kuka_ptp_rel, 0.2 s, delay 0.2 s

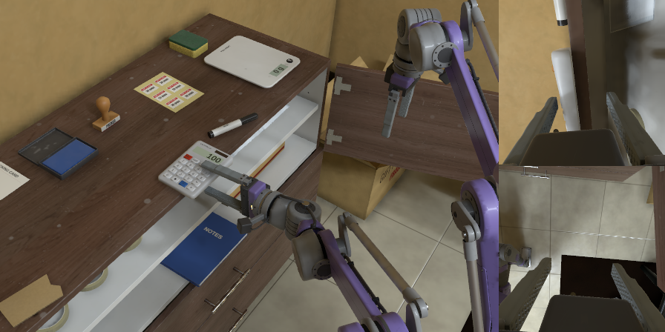R joints 49 20 59 11 81 -50, 370 -550 877, 0 0 -100, 0 -100 0, 80. L joints -43 32 107 -104 44 10, 644 -223 794, 100 -1 -8, -8 0 -100, 65. Torso joints 10. Camera 74 485 1681, 40 -61 -68, -82 -57 3

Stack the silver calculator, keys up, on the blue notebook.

L: PTP_REL {A1 -0.03, A2 -0.04, A3 0.09, A4 -0.47, A5 0.09, A6 0.55}
L: GRIP(2.2)
